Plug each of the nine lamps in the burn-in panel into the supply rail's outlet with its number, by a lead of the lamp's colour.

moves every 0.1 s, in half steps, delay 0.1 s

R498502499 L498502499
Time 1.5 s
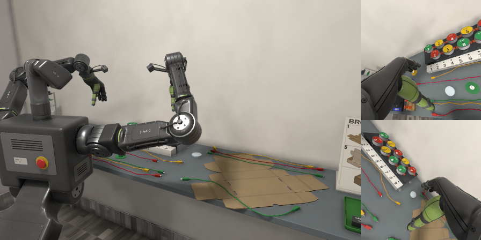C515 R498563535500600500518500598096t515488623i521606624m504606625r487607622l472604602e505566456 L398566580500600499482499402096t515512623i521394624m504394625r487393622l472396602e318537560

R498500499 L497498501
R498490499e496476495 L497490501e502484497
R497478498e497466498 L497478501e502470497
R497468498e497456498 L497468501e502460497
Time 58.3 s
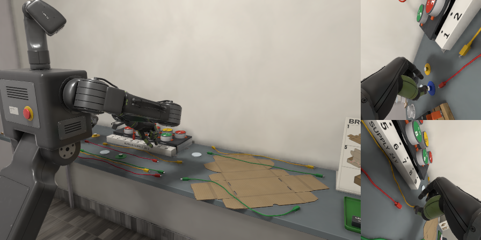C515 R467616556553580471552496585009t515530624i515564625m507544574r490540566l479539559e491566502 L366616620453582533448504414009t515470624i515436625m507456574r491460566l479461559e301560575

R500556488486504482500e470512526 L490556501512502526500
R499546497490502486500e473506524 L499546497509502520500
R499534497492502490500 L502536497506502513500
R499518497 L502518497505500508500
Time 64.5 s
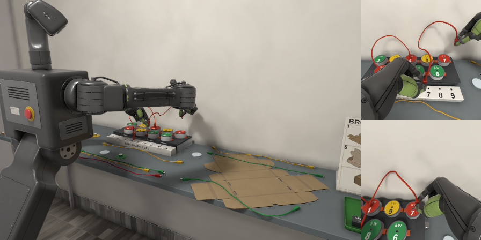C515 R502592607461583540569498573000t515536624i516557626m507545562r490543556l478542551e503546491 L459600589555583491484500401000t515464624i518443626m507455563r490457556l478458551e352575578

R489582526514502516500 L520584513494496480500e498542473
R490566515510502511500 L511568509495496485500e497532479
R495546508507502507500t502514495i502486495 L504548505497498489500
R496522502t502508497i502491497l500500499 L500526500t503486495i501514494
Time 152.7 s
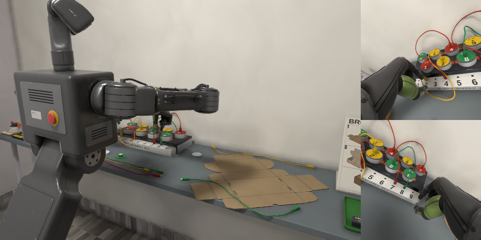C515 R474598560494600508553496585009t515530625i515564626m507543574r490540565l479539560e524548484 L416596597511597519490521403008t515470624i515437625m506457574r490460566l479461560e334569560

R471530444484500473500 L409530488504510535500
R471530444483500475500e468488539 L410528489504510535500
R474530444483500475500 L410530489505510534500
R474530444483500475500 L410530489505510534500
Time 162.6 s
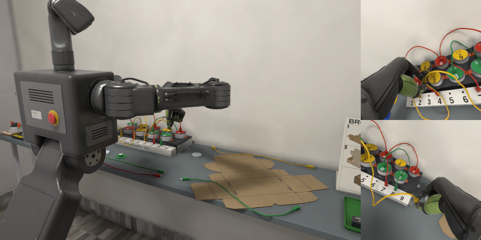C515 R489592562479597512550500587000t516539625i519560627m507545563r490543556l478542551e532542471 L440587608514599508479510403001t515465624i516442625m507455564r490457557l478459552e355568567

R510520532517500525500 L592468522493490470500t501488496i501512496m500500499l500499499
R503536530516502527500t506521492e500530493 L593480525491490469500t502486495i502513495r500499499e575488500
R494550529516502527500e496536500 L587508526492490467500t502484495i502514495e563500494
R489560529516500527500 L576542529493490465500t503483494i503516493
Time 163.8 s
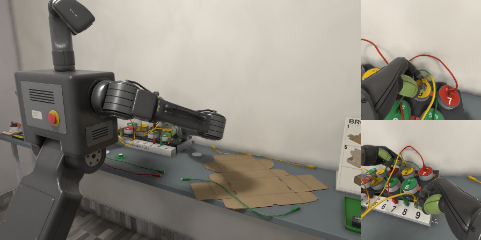C515 R486618579434566537549500587000t518539625i519560627m507545563r490543556l478542551e528568469 L481606623568574500500500400000t514464624i516443625m507455563r490457556l478458551e383582558

L496502500t501493498i500507498
hold
Li501507498m500500501
Lr500500501
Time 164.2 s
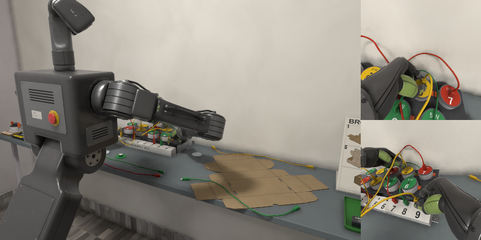C515 R486619579434566537549500587000t518539625i519560627m507545563r490543556l478542551e527568469 L481607623568573500500500400001t514464624i516442625m507455563r490457556l478458551e383583558

R496500500
R493500500 L496500500
hold
hold
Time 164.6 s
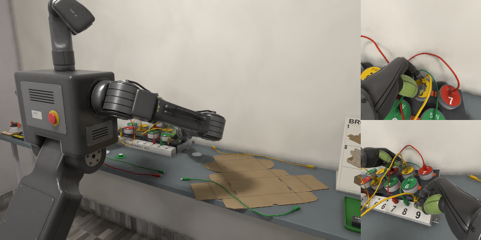C515 R486618579434566537549500587000t518539625i519560627m507545563r490543556l478542551e527568469 L481607623568573500500500400001t514464624i516442625m507455563r490457557l478458551e382583558

L498502499
hold
R498504499 L498504499498500499500
R502510497 L499508497492500497500
R503514495 L499510497490500496500
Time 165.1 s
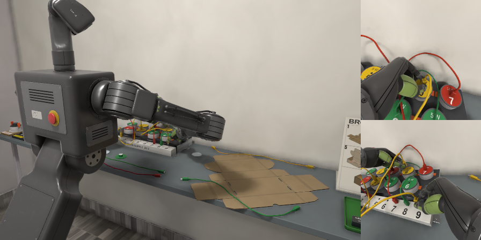C515 R486619579434566537549500587000t518539625i519560627m507545563r490543556l478542551e527569469 L481608623568573499500498400001t514464624i516442625m507455563r490457557l478458551e382583558

R502514497 L498510499
R498512499 L498512499
R496512500 L499512497
R497510498 L499510497
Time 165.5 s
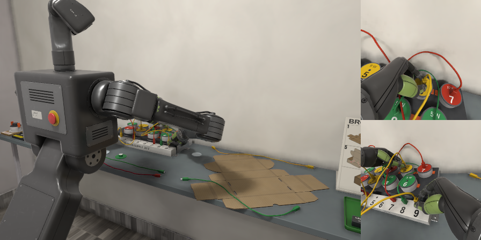C515 R486622579434566537549500587000t518539625i519560627m507545563r490543556l478542551e527569469 L481610623569572496500495400001t514464624i516442625m507455563r490457557l478458551e383583558

R499508497 L498508499
Lt502491497i501509497
Lt502489497i502511497r500500499
Lt502487496i502512496m500500499
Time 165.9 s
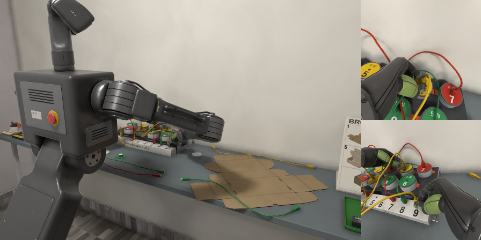C515 R487622579434565537549500587000t519539625i519560627m507545563r490543556l478542551e527570469 L481611623569572497500495400001t515464624i516442625m507455563r490457557l478458551e383583557

Lt502486495i502514495
Lt502485495i502515494
Lt502483494i502517493
hold
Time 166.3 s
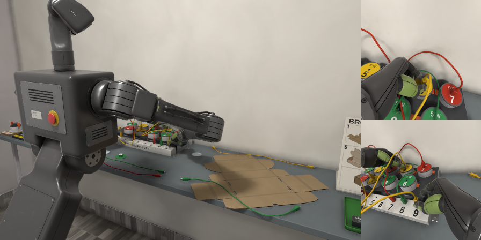C515 R487622579434565537549500587000t519539625i519560627m507545563r490543556l478542551e527570469 L481611623569572497500495400000t515464624i516443625m507455563r490457556l478458551e383583557

L499506497503500499500t503475489i504524488
L499510497506504499500t503472488i505527487
L498516496510508499500t503472487
L497524498512510500500
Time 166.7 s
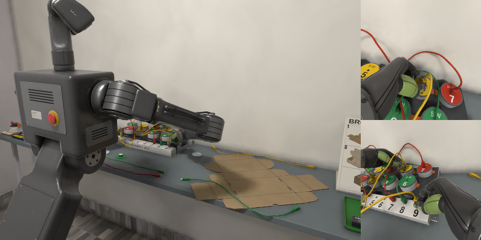C515 R487622579434565537549500587000t519539625i519560627m507545563r490543556l478542551e527570469 L481611623570571498498498400000t515464624i517443625m507455563r490457556l478458551e383584557

L495532497512512500500i504527486e489500503
L495540497509512501500
R497506501500500500500 L494540499506508501500
hold
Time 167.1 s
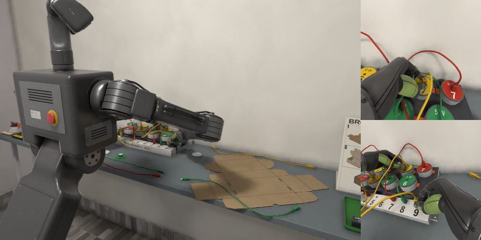C515 R486622579434566537549500587000t519539625i519560627m507545563r490543556l478542551e526570470 L481612623572570498490508401000t516463624i517443625m507455563r490457556l478458551e380584557

L498528499492494505500
L500514500482484505500
L500508500484486507500
R498506499 L500508500492492505500
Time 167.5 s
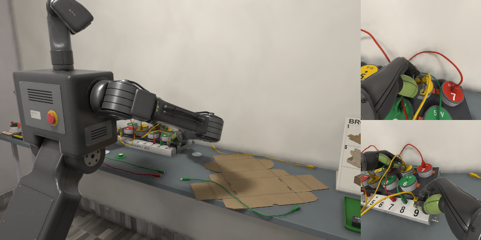C515 R486622579434565538549500587000t519539625i519560627m507545563r490543556l478542551e526570470 L481612623571571498496502400000t516463624i517443625m507455563r490457556l478458551e381584557

hold
hold
hold
hold
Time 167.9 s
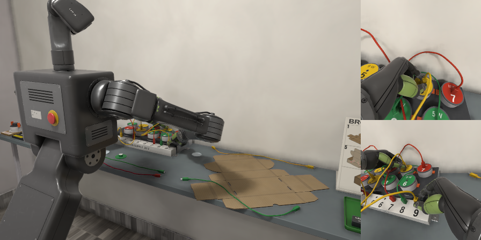C515 R486622579434565538549500587000t519539625i519560627m507545563r490543556l478542551e526570469 L481612623570571498498500400000t515463624i517443625m507455563r490457556l478458551e382584557

hold
L497512498
L497510498t503473488i504526487
L498502499500500500500t502483494i502517493m500501503r500502502l500501501
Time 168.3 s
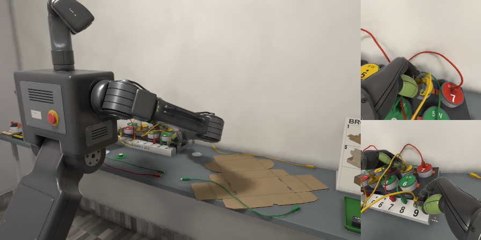C515 R486622579434565538549500587000t519539625i519560627m507545563r490543556l478542551e526570469 L481612623570571498498500400000t515463624i517443625m507455563r490457556l478458551e382584557

L500498500t500498499i499502498m500501507r500501503l501501504
L502496501t500507501i499494500m500502509r500501506l501503508
Rt501521492i500479492 L502494501498500499500t500507500i499493500m499500508r500501505
L500486500t500507501i499494501
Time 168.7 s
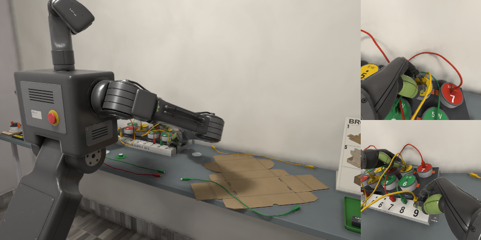C515 R486622579434565537549500587000t519539625i519560627m507545563r490543556l478542551e526570469 L481611623570571498498500400003t515466624i516440625m507457570r490458560l479460556e382584557

L498482499t500503500i499497500m500500502r500500502
L497482501i500500501m500500502r500500503l500500501
L497486501i500501500r500500503
L498492499r499501504
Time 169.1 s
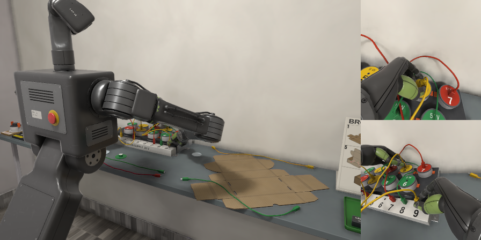C515 R486622579434565538549500587000t519539625i516560626m507545563r490543556l478542551e526570469 L481608624570571498498499400009t515471624i515435626m506457574r490459564l478461559e382583558

Lr499501504
hold
Rt500521492i503480493
Lr500500499
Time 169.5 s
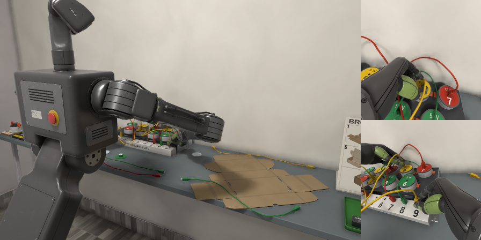C515 R487622579434565538549500587000t519539625i516560626m507545563r490543556l478542551e526570469 L481607624570571498498499400009t515471624i515436625m506457574r489460568l478461559e382582558

Lt500496500i501505500
L498500499r501500498
Rt500520492i504479492 Lt500496500i500505500
L497500501t500496500i500505500
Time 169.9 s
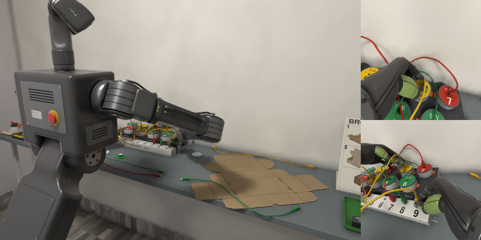C515 R486622579434565538549500587000t518540625i515561627m507545563r490543556l478542551e526570469 L482607623570571498498499400004t515467624i516440626m506457574r490460567l478461559e382582558

L496500500i500505500
Rt498520492 Lt500496500i501506500
L498502499t500496500i501506499
L500504500t500498500i500501499
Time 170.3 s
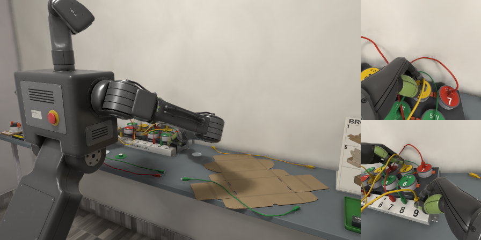C515 R486622579434565538549500587000t518540625i517561627m507545563r490543556l478542551e526570469 L481606624570571498498499400000t515464624i516445626m506457574r490460566l478461559e382582558

L500508500503502499500t500495499i501507498m500500499r500500499
L497514501507506500500t501490496i502511496m500500497r500500497l501499498
L494520501509510501500t500492497i501510497
L494528501509510501500i501509497m500500497r500500497l501500497
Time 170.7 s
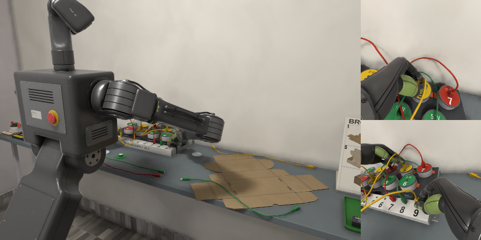C515 R486622579434565538549500587000t517540625i517561627m507545563r490543556l478542551e526570469 L481607624571570498494503400000t517464624i517447626m506456573r490460565l479461558e381582558

L494532499508508503500t499490497i501510496m500500497r500500497l500500498
L494532499503506502500t499489497i502511496m500500497l500500498
Lt498488496i502512495m500500497r500499498l500500498
Lt498487496i502513495m500500497r500499498l500500498
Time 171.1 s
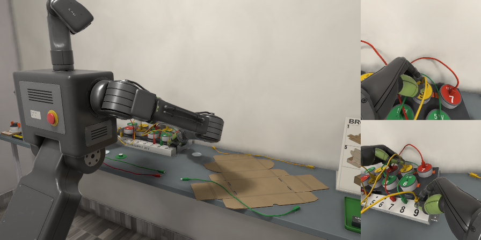C515 R486622579434565538549500587000t516540625i517561627m507545563r490543556l478542551e526570469 L481607624572569498489509401000t518463624i516447625m506456569r491460561l479460556e380583558

Lt498486495i502515494m500500497l500499498
Lt498485495i503516494r499499498l500499498
L496534495500500504500i503517493m500499498
L496538495501502506500t498484494i503518492r499499498l500499499
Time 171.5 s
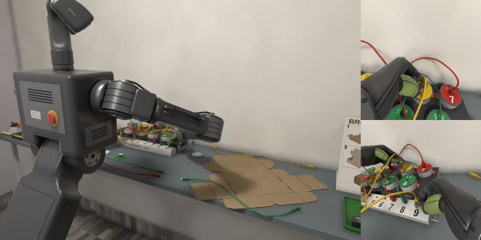C515 R486622579434565538549500587000t516540625i517561627m507545563r490543556l478542551e526570469 L481607624572569498489509401000t519462624i517447626m506456566r490459559l479459553e380583558

L495544497504506505500t498483493i503519491l500499499
L492550497506508506500t498482493i502520491m500500499r500499498
L490556496507508507500t497481493i501522490l500500499
L489560498506508506500
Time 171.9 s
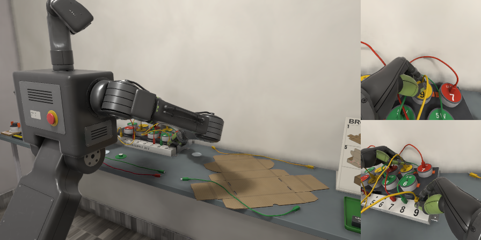C515 R486622579434565538549500587000t516540625i517561627m507545563r490543556l478542551e526570469 L482609624572569499484515402000t520461624i516447626m506455565r490458557l478458552e379583558

L487560499503506507500
Lt497481492m500499499r500499499l500500499
hold
L488556500492498509500
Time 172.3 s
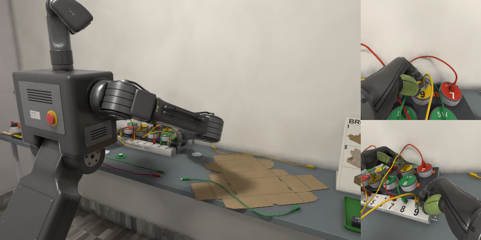C515 R486622579434565538549499587000t515540625i517560627m507545563r490543556l478542551e526570469 L482609624573568499480520404000t522461624i517446626m506455564r490457556l478459551e378583558

L491546499486490510500
L493532500479482511500
L493520500476480508500
Rt503520492 L496510500480482506500
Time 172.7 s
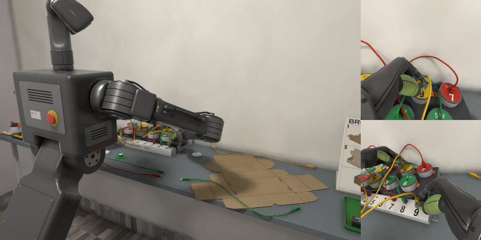C515 R486622579434565538549500587000t515540625i517560627m507545563r490543556l478542551e526570469 L482609624572569499488511401000t521461624i517447626m506455563r490457556l478459551e380584558

L496508500487488506500
hold
hold
hold
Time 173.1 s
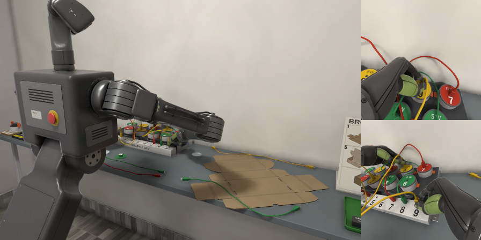C515 R486622579434565537549500587000t516539625i517560627m507545563r490543556l478542551e526570469 L482608624571571498494503400000t519462624i517448626m506455563r490457556l478459551e382583557

L496504500498500499500t499482493i503519492m500501500l500500501e496492507
L498498499t498492497i501507496m500502504r500501504l501501503e497490508
L498498499500500500500t497504500i499493500m500502508r500503508l501502507
L498498499t497508500i498489500m500499507r500502506l501501505
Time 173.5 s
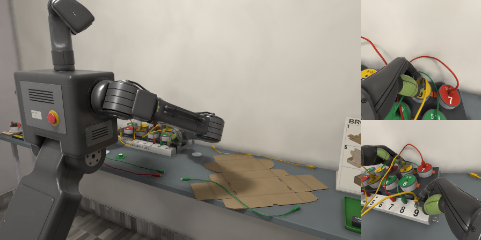C515 R486622579434565537549500587000t516539625i517560627m507545563r490543556l478542551e526570469 L482608624571571498494503400000t517463624i517447625m506456565r490458558l478459553e382583558

L490488501t497508500i498488500m500500506l500501503
L481476500499500502500t498507500r500500502l500500502
L475460494501502506500t500502500i500497500m500501503r500500502
L471444486503506511500r500500502
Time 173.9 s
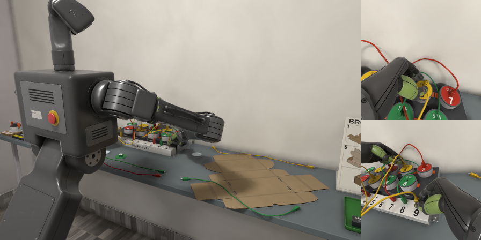C515 R486622579434565537549500587000t516539625i517560627m507545563r490543556l478542551e526570469 L479604624570571498494503400010t515471624i515436625m506456573r490460564l478461558e380582559

L466424479504508517500r500500502l501500501
L461416471505512522500e471450531
L446428462506514528500e460450529
L431448452507514530500l500500501e448460522
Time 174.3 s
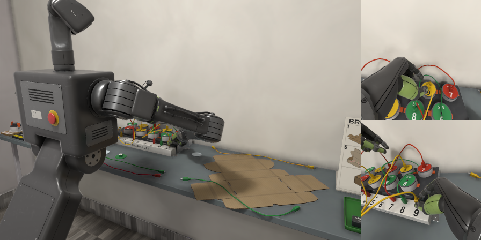C515 R486622579434565537549500587000t516540625i517560627m507545563r490543556l478542551e527570469 L471588618559581496486506401009t515471624i515436625m506456574r490460566l479461559e373576564

L420476447505514529500e439474514
L414498446506514528500e432482507
L411512446506514528500
L411518446505514527500
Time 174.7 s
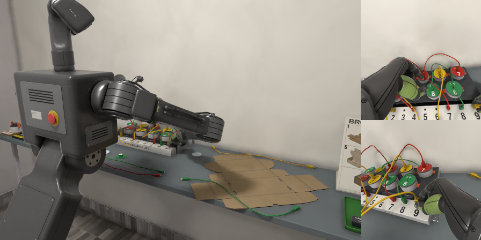C515 R486622579434565537549500587000t516540625i517560627m507545563r490543556l478542551e527570469 L453584607540592497475507403009t515470624i515436625m506456574r490460566l479461560e359571566

L413522448506514525500
L413522448506514525500
L413520448505512527500
L414520446503512525500
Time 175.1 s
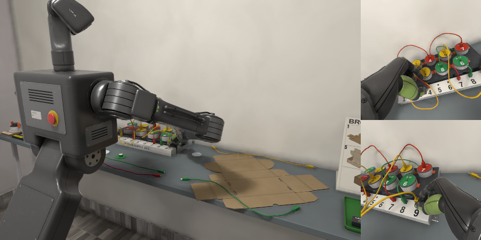C515 R486622579434565537549500587000t516540625i517560627m507545563r490543556l478542551e527570469 L432588596522598499465506407009t515470624i515436625m506456574r490460566l479461560e342569564

L414522446504512524500
L414522449506512525500e431466478
L421520453504512524500
L432516458503510521500
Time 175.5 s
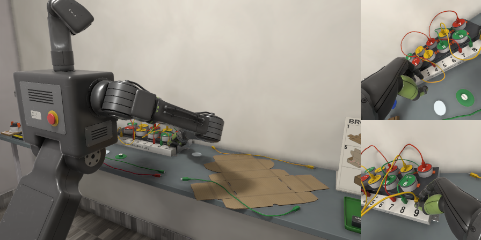C515 R486622579434565537549500587000t516540625i517560627m507545563r490543556l478542551e527570469 L413592584503600502456503410009t515470624i515436625m506456574r490460566l479461560e327564558

L449514468504508517500
L464510478503506511500
L482506487
hold
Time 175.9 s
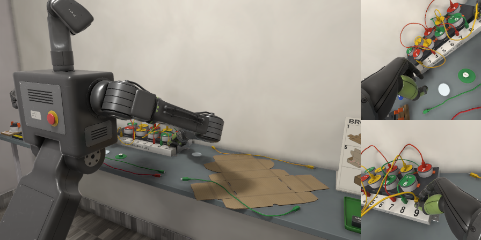C515 R486622579434565537549500587000t516540625i517560627m507545563r490543556l478542551e527570469 L402594578493600504451500413009t515470624i515436625m506456574r490460566l479461560e317559554

hold
hold
L500502500
hold
R498500499
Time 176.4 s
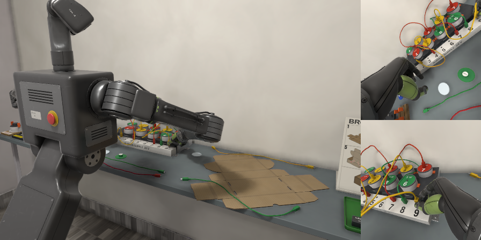C515 R486622579434565537549500587000t516540625i517560627m507545563r490543556l478542551e526570469 L402594578493600504451500413009t515470624i515436625m506456574r490460566l479461560e317559553

R497494498
R496492500496500491500e502488504
R496492500492500483500
R496496500494500487500
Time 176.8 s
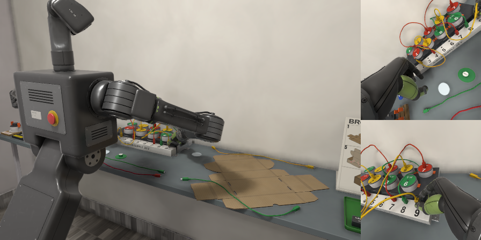C515 R486621579436568536549500587000t515540625i517560627m507545563r490543556l478542551e527570469 L402594578493600504451500413009t515470624i515436625m506456574r490460566l479461560e317559553

hold
R499510497t504520492
R501514498
R501512498
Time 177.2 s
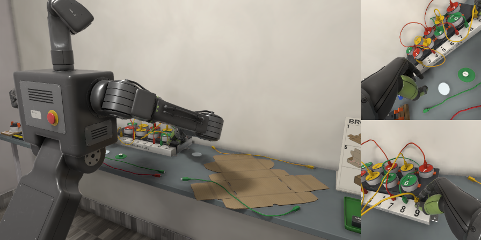C515 R485621579440572535549499587000t515540625i517560627m507545563r490543556l478542551e526569470 L402594578493600504451500413009t515470624i515436625m506456574r490460566l479461560e317559553

hold
hold
hold
R498500499
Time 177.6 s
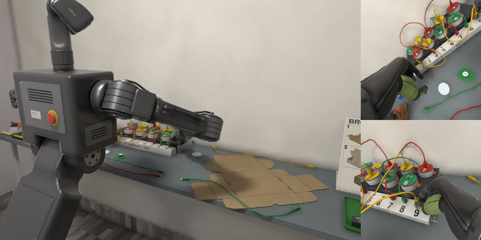C515 R486622579440572535549499587000t517540625i517560627m507545563r490543556l478542551e526570470 L402594578493600504451500413009t515470624i515436625m506456574r490460566l479461560e317559553

R497492498500500500500
R499490497
hold
R500498496
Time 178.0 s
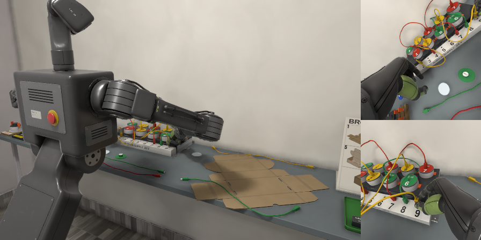C515 R485620579440572535549499587000t516540625i517560627m507545563r490543556l478542551e526569470 L402594578493600504451500413009t515470624i515436625m506456574r490460566l479461560e317559553

hold
hold
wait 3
R502500497
hold
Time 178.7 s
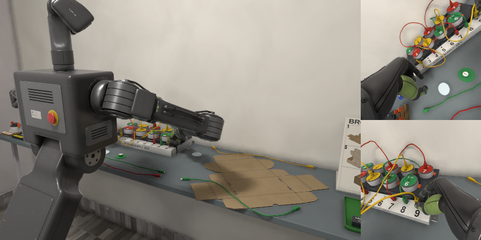C515 R485620579440572535549499587000t516540625i517560627m507545563r490543556l478542551e526569470 L402594578493600504451500413009t515470624i515436625m506456574r490460566l479461560e317559553

R501502498
hold
hold
R501504498500500504500
R504506498501500510500
